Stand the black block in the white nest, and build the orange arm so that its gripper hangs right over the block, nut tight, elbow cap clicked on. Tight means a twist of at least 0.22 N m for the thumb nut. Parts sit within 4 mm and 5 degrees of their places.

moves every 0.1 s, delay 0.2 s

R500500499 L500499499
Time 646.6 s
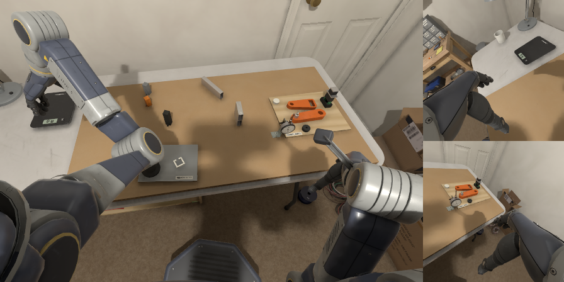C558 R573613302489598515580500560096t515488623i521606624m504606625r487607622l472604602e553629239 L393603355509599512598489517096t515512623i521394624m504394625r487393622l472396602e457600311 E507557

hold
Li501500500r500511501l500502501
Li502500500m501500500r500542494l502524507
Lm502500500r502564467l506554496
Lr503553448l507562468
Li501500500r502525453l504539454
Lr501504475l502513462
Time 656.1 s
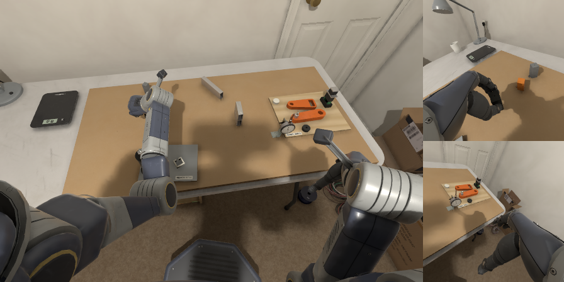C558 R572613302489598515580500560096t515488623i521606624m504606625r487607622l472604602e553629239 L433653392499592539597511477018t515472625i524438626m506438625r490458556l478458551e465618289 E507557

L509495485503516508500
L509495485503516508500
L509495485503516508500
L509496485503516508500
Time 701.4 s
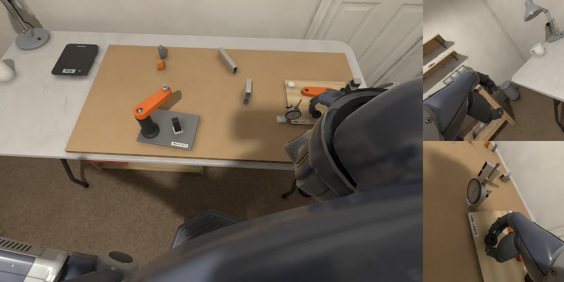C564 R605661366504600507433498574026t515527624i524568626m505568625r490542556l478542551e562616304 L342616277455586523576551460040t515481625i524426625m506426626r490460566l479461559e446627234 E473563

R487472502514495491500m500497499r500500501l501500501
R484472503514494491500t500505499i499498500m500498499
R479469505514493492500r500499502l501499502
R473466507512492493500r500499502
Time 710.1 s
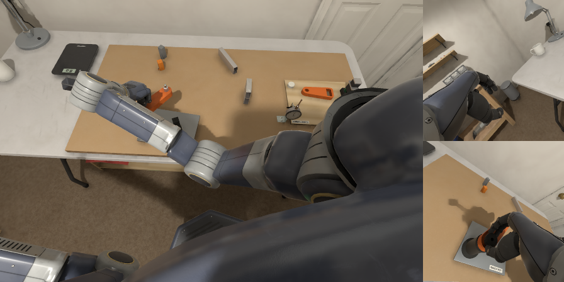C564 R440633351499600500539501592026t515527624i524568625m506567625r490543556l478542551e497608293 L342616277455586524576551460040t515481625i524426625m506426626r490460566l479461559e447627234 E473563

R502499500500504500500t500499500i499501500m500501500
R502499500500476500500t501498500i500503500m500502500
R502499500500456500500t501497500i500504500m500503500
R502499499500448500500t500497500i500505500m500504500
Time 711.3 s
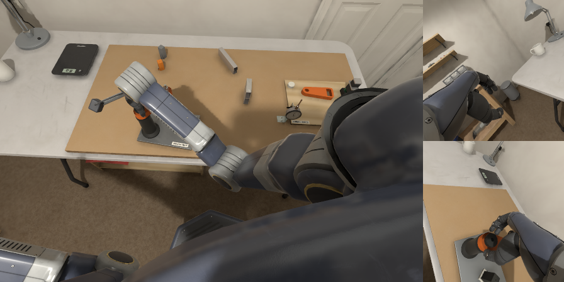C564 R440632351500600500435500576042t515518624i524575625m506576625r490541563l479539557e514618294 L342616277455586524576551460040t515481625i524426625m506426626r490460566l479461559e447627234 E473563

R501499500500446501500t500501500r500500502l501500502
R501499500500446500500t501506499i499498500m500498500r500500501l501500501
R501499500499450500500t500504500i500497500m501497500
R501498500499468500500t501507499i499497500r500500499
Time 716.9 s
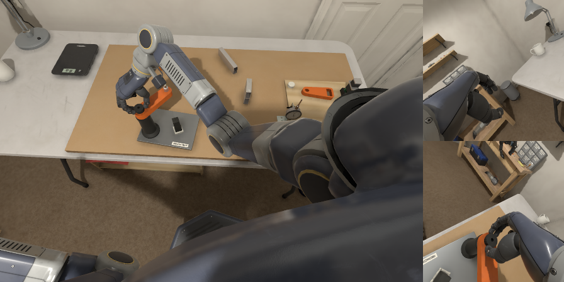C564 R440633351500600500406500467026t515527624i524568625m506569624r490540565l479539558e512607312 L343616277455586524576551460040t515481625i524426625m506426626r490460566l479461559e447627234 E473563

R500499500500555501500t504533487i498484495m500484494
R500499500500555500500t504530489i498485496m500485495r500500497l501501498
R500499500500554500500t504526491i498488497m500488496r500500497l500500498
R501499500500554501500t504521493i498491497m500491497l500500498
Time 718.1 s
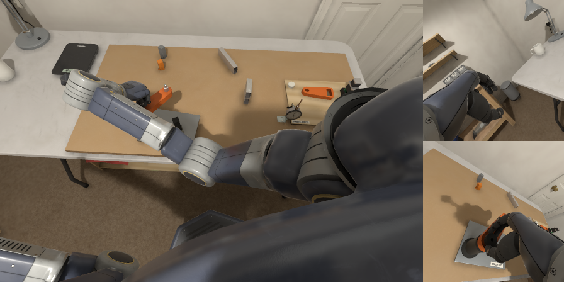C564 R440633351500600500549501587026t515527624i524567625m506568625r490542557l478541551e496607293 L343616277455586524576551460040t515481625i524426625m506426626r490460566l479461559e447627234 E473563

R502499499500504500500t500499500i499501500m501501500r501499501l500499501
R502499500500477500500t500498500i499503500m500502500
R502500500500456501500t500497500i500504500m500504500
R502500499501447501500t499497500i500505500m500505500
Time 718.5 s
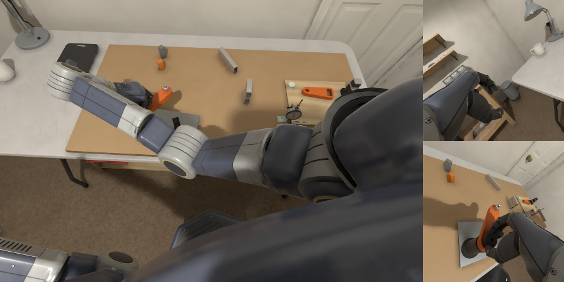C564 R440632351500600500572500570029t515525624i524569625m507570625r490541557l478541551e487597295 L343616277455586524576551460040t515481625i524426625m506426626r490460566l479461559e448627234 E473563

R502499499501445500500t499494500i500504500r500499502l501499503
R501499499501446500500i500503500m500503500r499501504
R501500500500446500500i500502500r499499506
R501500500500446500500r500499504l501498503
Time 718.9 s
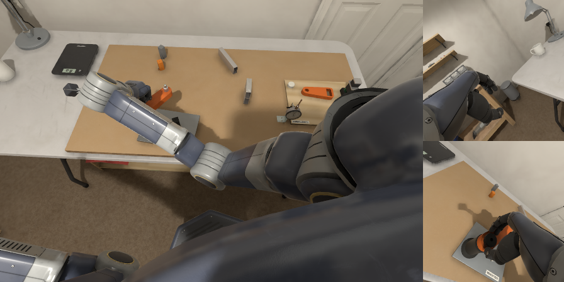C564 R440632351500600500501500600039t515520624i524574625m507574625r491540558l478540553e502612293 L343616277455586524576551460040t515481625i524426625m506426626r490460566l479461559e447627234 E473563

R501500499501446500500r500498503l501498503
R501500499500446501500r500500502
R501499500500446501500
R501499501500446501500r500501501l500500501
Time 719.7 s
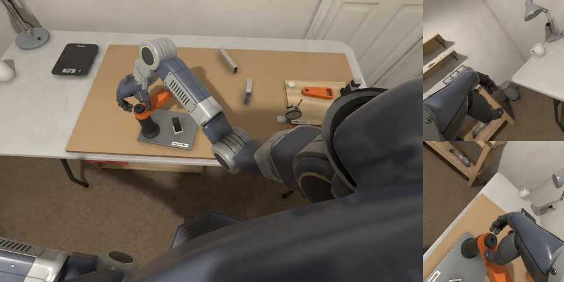C564 R440633351500600501400500495042t515518624i524576625m507576625r490540566l479538559e515614304 L342616277455586524576551460040t515481625i524426625m506426626r490460566l479461559e447627234 E473563

R502499499499487501500t501517496i499491499m499491498r500500497l500501498
Rt500503501i500496501m500496501r499500500l500500501
R501499499500502500500t500496501i500497501m500497501r500500501l500500501
R500499499500504500500t500505499i500498499m500499500r500500501l500500501
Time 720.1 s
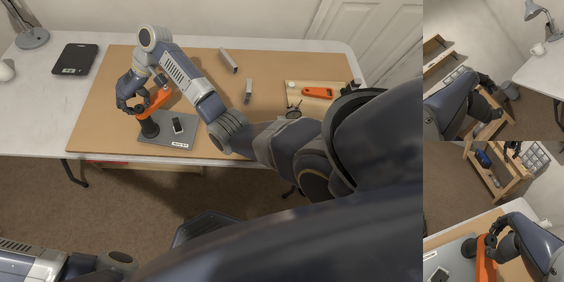C564 R440633351499600500410499457028t515526623i523570625m506570624r490540564l479539558e512606313 L343616277455586524576551460040t515481625i524426625m506426626r490460566l479461559e447627234 E473563

R500500499500508500500t502523493i499490497m500491496r500500498l500500498
R501500500500525500500t504536486i498484494m499485493r500500497l501500497
R501500499500544500500i498484495r500500497e508524470
R500499499500553500500t504534486i498482494m499484494r500500497l501501497
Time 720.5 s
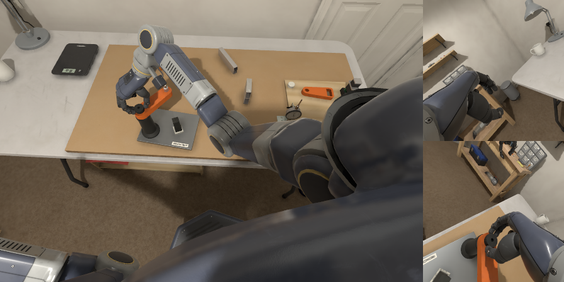C564 R440633351499600500406500467027t515526624i524568625m506568624r490540565l478539558e513607312 L343616277455586524576551460040t515481625i524426625m506426626r490460566l479461559e447627234 E473563

R500499499500554500500t504533487i498482495r500500497
R500499499500554500500t504530488i498483495m500485495l500500498
R500499500500555500500t503527490i497485496m500487496r500500497l500500498
R500499500500555501500t503523493i498489497m500490497l500500498
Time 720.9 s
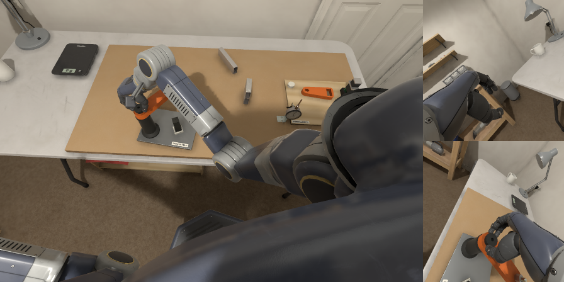C564 R440633351500600500414500551025t515527624i524567625m506568624r490540561l479540555e516618297 L342616277455586524576551460040t515481625i524426625m506426626r490460566l479461559e447627234 E473563

R501499499500555500500t502519495i498491498m500492498r500501497l500501498
R501500500500554500500t502516496i499493498m500494498l500501498
R501500500500554500500t501513497i498493499m500495499
R501500500500555499500t501511498i499495499m501496499r500501499l500501499
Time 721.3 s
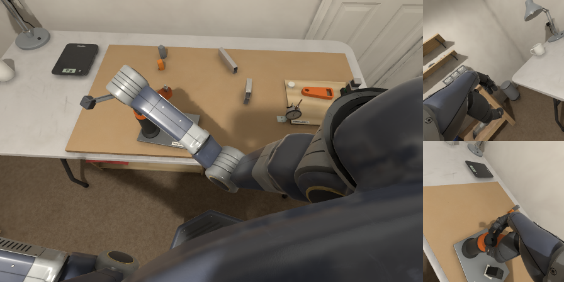C564 R440633351499600499479500598026t515527624i524568625m506568625r490541558l479541552e509616292 L342616277455586524576551460040t515481625i524426625m506426626r490460566l479461559e447627234 E473563

R501500500500555499500t502512497i499494499l500501499
R502500500500554499500t502513496i499493498m500495498r499501499
R502499499500550500500r499501499
R502499499500531500500t502514496
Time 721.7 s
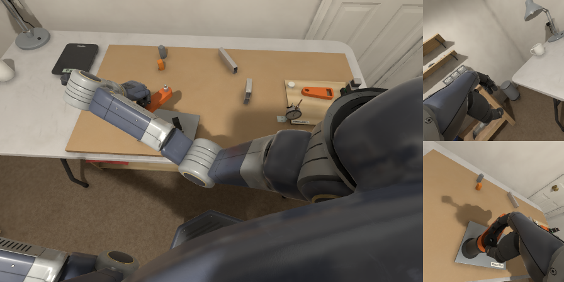C564 R440633351499600500549500587027t514526624i524568625m507568625r490542557l478542551e496608293 L342616277455586524576551460040t515481625i524426625m506426626r490460566l479461559e447627234 E473563

R502499499500511500500t502519495i498491498m500493498
Rt503522493i498489497m500491497r500501500
Rt503524493i498488497m500490497
Rt502518495i499491497m500493497
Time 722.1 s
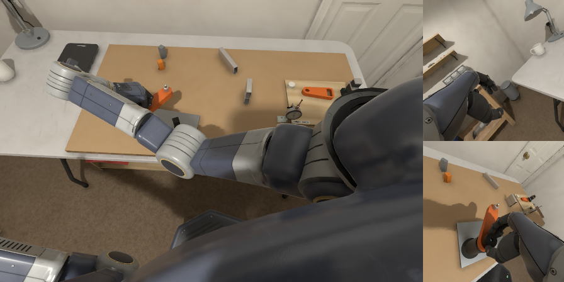C564 R440633351500600500578500563026t515526624i524568625m506567624r490542556l478542551e486596295 L343616277455586524576551460040t515481625i524426625m506426626r490460566l479461559e448627234 E473563

R501499500500498500500t500506498i500497499m500498499
R501499500500493500500t499499500i500501500m500501500r500499500
R502499500500475501500t499498500i500502500m500502500
R502500500500456501500t499497500i500503500m500504500
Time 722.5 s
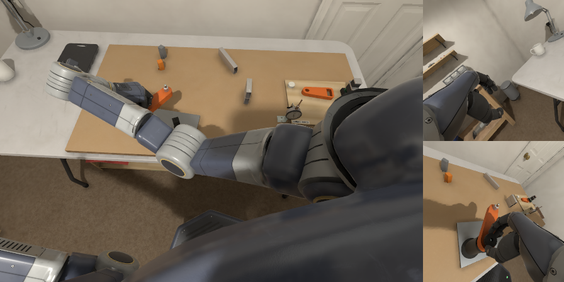C564 R440633351500600500575500566028t516525624i524569625m506568624r490543556l478542551e487597295 L343616277455586524576551460040t515481625i524426625m506426626r490460566l479461559e447627234 E473563

R502500499500447500500t500496500i500504500m500504500
R501500499501446500500t500494500i500505500m500506500r500499504l500498504
R501499500501446500500i500504500l500499503
R501499499500446500500r500499507l501498506
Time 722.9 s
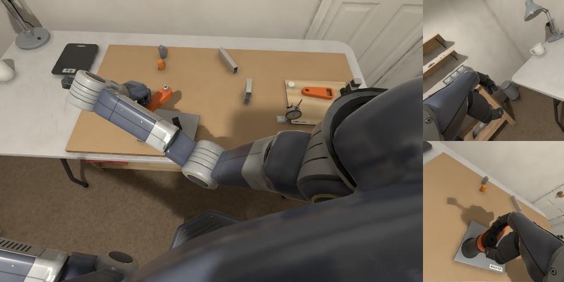C564 R440633351499600500522501598035t515522624i524572625m506572625r490542556l478542551e498609292 L343616277455586524576551460040t515481625i524426625m506426626r490460566l479461559e447627234 E473563

R501500499500446500500l501500503
R502500500501446500500r500499504l500500503
R502499500501446501500m500500501r500500502l500500502
R501499500500446501500r500500502
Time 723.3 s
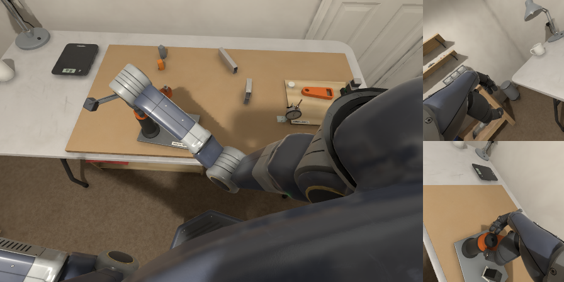C564 R440633351500600500443500583042t515518624i524575625m506576625r490541563l479540557e512618292 L342616277455586524576551460040t515481625i524426625m506426626r490460566l479461559e447627234 E473563

R501500501499446500500
R501500501499446500500l501499502
R501499500500446500500t500506500i499497500m500497499l501499501
R501498499500450501500t500503500i500497500m500497500
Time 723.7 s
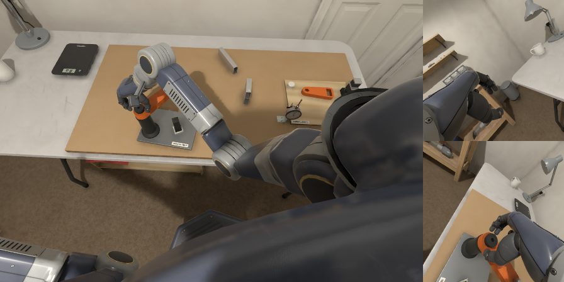C564 R440633351500600501400500505043t515518624i524575625m506576626r490540566l478539559e515614304 L342616277455586524576551460040t515481625i524426625m506426626r490460566l479461559e447627234 E473563

R501498499499468501500t500507499i500497500m500496499
R501499500499487500500t501516497i499492499m500491498r500500497l500500498
R502500499499498500500t500503500i500496500m500495500r500500501l500500501
R501499499500502500500t500496501i500496500m500497501r500500501l500500501
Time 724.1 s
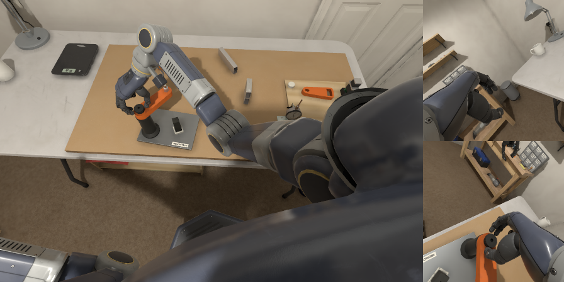C564 R440633351500600500410500457031t515524623i524571625m506571624r490540565l479539559e512606313 L343616277455586524576551460040t515481625i524426625m506426626r490460566l479461559e447627234 E473563

R500499499500504500500t500504500m500498500r500500501l500500501
R501500499500507500500t502522494i499491498m500491497r500500498l500501498
R501500499500525500500t503535487i498485495m499485493r500500497l501500497
R501500499500544500500t503530489i498486496m499486494r500500497l501500497
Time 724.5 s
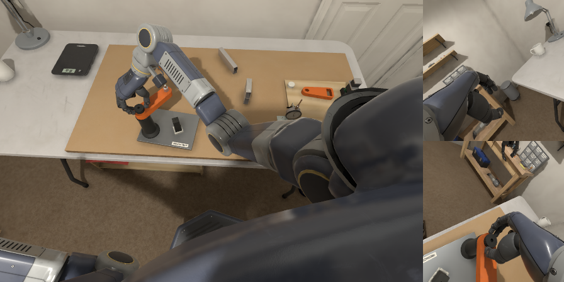C564 R440633351499600500408500461029t515524624i524568625m506568625r490540566l479539560e512607313 L343616277455586524576551460040t515481625i524426625m506426626r490460566l479461559e447627234 E473563

R501500499500553500500t504532488i498484495m499484494r500500497l501501497
R500499499500555500500t504530489r500500497l501500497
R500500500500554500500t504527491i498486496m500486495r500500497l500500498
R501500500500554500500t504523492i498489497m501489496r500500497l500500498
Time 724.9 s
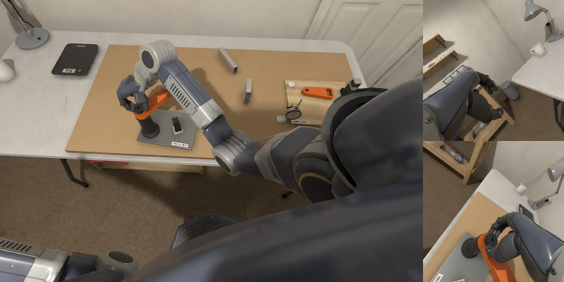C564 R440633351500600500403500524025t514527624i524567625m505567624r490540562l479540556e516615303 L342616277455586524576551460040t515481625i524426625m506426626r490460566l479461559e447627234 E473563

R501500500500554500500t503519495i499492498m501492498l500500498
R501500499500554500500t502515496i499493498m500493498r500501497l500501498
R501500499500555500500t502512497i499494499m500494499
R501500500500555499500t502510498i499495499m500495499l500501499
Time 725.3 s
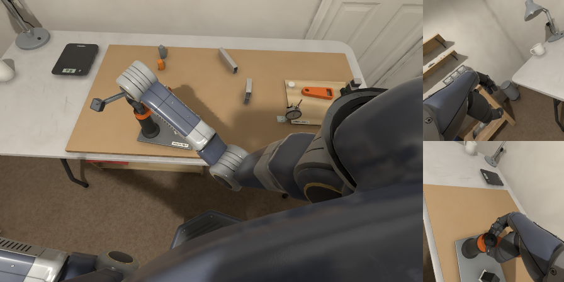C564 R440633351499600499450500587025t515527624i524567625m506568625r490540559l479540553e514618294 L342616277455586524576551460040t515481625i524426625m506426626r490460566l479461559e447627234 E473563

R501500500500554499500t502510498m500495498r499501499l500501499
R501500499500554499500t502512498i499494499m500494498
R502500499500555500500t502512497r500501499l500501499
R502500499500550500500t502509498i499496499m500496499
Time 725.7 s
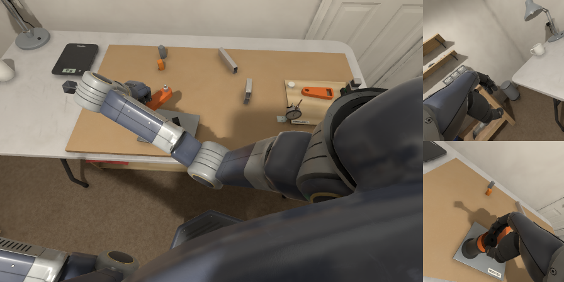C564 R440633352499600500530500595026t514526624i524567625m506568625r490541557l478541552e501611293 L342616277455586524576551460040t515481625i524426625m506426626r490460566l479461559e447627234 E473563

R502499499499529499500t501503499i500499499m500499499
R502499499499504500500t500499500i500501500m500501500r500500501l500499501
R502500500500477501500t500497500i500502500m500502500
R502500500501456500500t499497500i500503500m500503500
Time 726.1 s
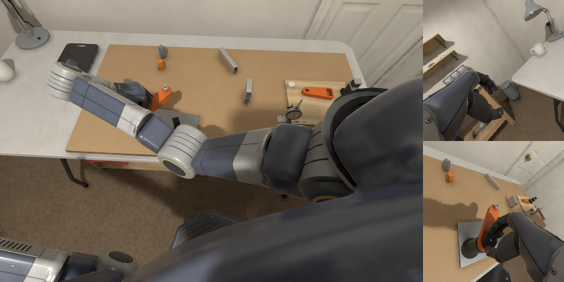C564 R440633351500600500575500566028t515525624i524568625m506569625r490542556l478541551e487597295 L343616277455586524576551460040t515481625i524426625m506426626r490460566l479461559e448627234 E473563

R501499499501447500500t499496500i500504500m500504500
R501499499500446500500t500494500i500506500m500506500r500498503l501499503
R501500500500446500500t500495500r500497504
R501500500501446500500r500499506
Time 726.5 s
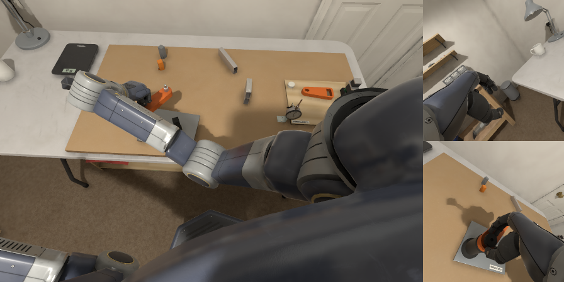C564 R440633351500600500512500599037t514520624i524572625m506573625r490541558l478540552e502612293 L343616277455586524576551460040t515481625i524426625m506426626r490460566l479461559e447627234 E473563

R502499499501446500500t500499500l501498503
R502499499500446500500r500500503
R501499500500447501500r500500502l500499503
R501500501500447501500r500500502
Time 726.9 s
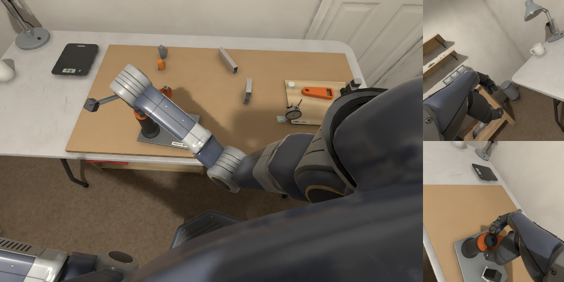C564 R440633351501600500443500582043t514517624i524575625m506576625r490540563l479539556e513618293 L342616277455586524576551460040t515481625i524426625m506426626r490460566l479461559e447627234 E473563

R501500501500446500500i499500500
R501499500500446500500l500501502
R501499500499446500500t501507500i499497500m500497500l500501501
R501499500499449500500t500504500i500497500l500501501
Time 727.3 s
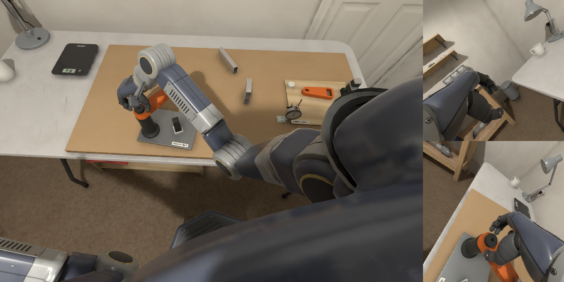C564 R440633351500600501401500516043t515517624i524575625m506576625r490540565l479538558e516616300 L342616277455586524576551460040t515481625i524426625m506426626r490460566l479461559e447627234 E473563

R501498499499467501500t501508499i500497500m500497500
R501499499499487501500t501517496i500491499m500492498r500500498l501501498
R502499499499498500500t500504500i500496500m500495500r500500501l501500500
R501499499500502500500t500497500i500496500r500500501
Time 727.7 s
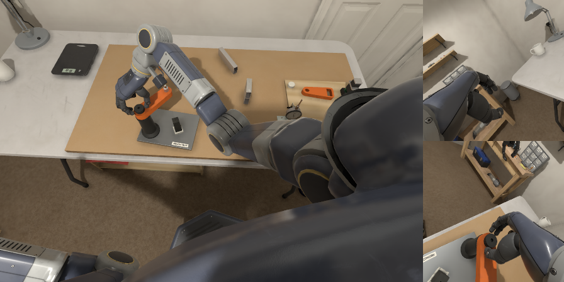C564 R440633351499600500410499457032t515524624i523571625m506572625r490540565l479539559e512606313 L343616277455586524576551460040t515481625i524426625m506426626r490460566l479461559e447627234 E473563

R500499499500504500500t500504500m500499500r500500501
R501499499500508500500t502522494i499490498m500492497r500501498l500500499
R501499499500525500500t504536486i498483494m499485493r500500497l500500497
R501500499500544500500t504536485i498482494m499484493e508523470
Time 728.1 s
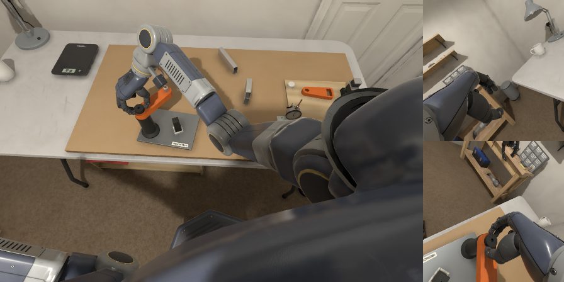C564 R440633351499600500408500461029t515524624i524568625m506569625r490540566l479539559e512607313 L343616277455586524576551460040t515481625i524426625m506426626r490460566l479461559e447627234 E473563

R500499499500552500500t504533487m499483494r500500497l501500497
R500499500500554500500t504530489i498484495m500484495r500500497
R500499500500554500500t504527490i498486495m500486495l500501498
R501499500500554500500t503522493i498489497m500489497r500500497l500500498
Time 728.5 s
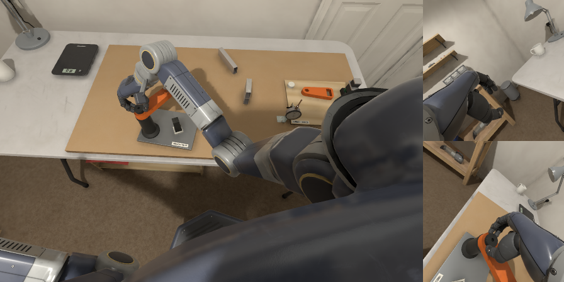C564 R440633351500600500403500523025t514527624i524567625m506568624r491540562l479539556e515615302 L342616277455586524576551460040t515481625i524426625m506426626r490460566l479461559e447627234 E473563

R501499500500555500500t503517495i498492498m500492497l500500498
R501500500500555500500t503513497i498494499m500494498r499500497l500501498
R501500500500554500500t502510498i499495499m500495499r499501498l500501498
R501499500500554500500t502509498m499496499
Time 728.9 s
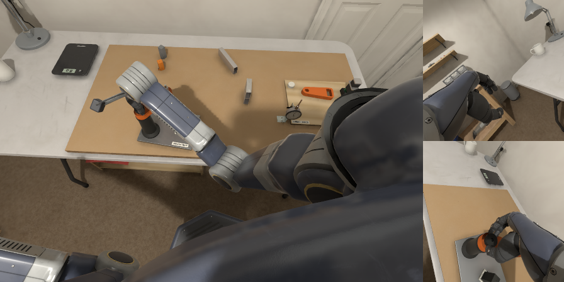C564 R440633351500600499451500587026t515526624i524567625m507568625r491540559l479540553e514618293 L342616277455586524576551460040t515481625i524426625m506426626r490460566l479461559e447627234 E473563

R501500500500554500500t501512497i499493498m499494498r500501499l500501499
R502500499500554500500t502514497m499493498r500501499l500501499
R502499499500554500500t502516496i499492498m500492498
R502499499500550500500t502518495i498491498m500491497r500501499
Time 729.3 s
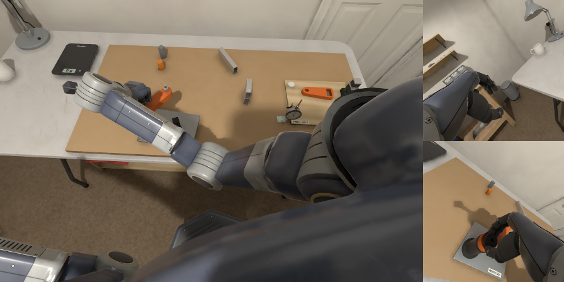C564 R440633351499600500530500595027t515526624i524567625m506568625r490541557l478541552e501611292 L342616277455586524576551460040t515481625i524426625m506426626r490460566l479461559e447627234 E473563

R502499499500531500500r500502499
R502499499500511500500
Rt502517495m500492497
Rt501516496
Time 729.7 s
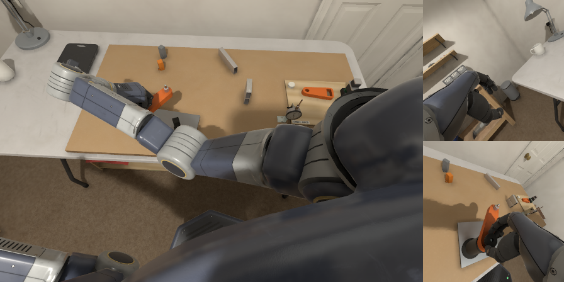C564 R440633351499600501578500563026t515526624i523567625m506568625r490542556l478542551e487597295 L343617277455586524576551460040t515481625i524426625m506426626r490460566l479461559e448627233 E473563

Rt501512497i499494498m500495498
R502499499499498500500t500504499i500498499m500498499
R502499499499493500500t500499500i500501500m500501500
R502500500500474500500t499498500i500502500m500502500
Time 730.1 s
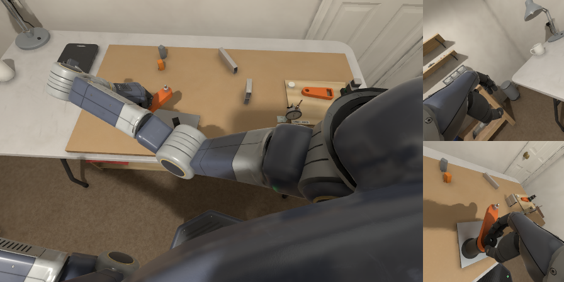C564 R440633351500600500577500563027t516526624i524568625m506568625r490543556l478542551e486596295 L343616277455586524576551460040t515481625i524426625m506426626r490460566l479461559e448627233 E473563

R501500500500455501500t499497500i500503500m500503500
R502499499501448501500t499496500i500504500m500504500
R502499499501446500500t499494500i500506500m500505500r500498503l500498504
R501500500501446500500m500504500r500498506l500499503
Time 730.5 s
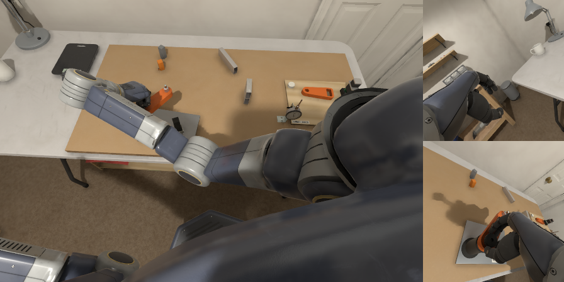C564 R440633351499600499541501591032t516523624i524570625m506571625r490543556l478542551e494605293 L343616277455586524576551460040t515481625i524426625m506426626r490460566l479461559e447627234 E473563

R501500500500446500500r500499504l501498506
R501500499500446500500t500499500r500499503
R501499500501446500500r500500502l501499504
R501499500500446501500l500500502
